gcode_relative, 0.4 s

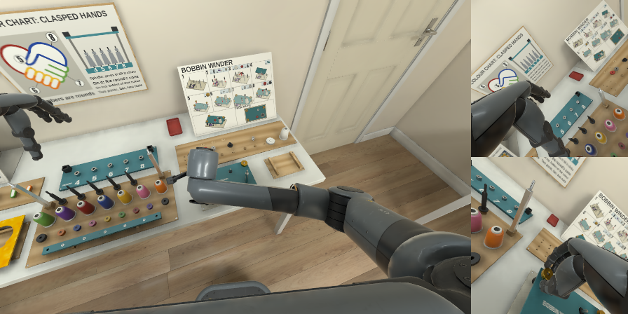R 509 91 71, 0 0 -100, 97 24 0, 24, tips 17 27 124, 25 67 125, 6 67 125, -13 40 67. L 480 400 324, 0 1 -100, -100 -1 0, 96, tips 17 13 122, 29 -106 123, 6 -107 125, -18 -107 121. Base. Head -5 52. Camera 125 -6 646, 61 -5 -79, -9 -100 0

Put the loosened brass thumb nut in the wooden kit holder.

T1 G91 G1 X0.0 Y0.0 Z0.0 A0.0 B0.0 C0.0 S1.1
T1 M100 (thumb) 2.0 22.7 -8.2
T1 M100 (index) -0.5 -11.3 -3.9
T1 M100 (middle) 0.0 -10.1 -5.1
T1 M100 (ring) 0.1 0.0 -3.1
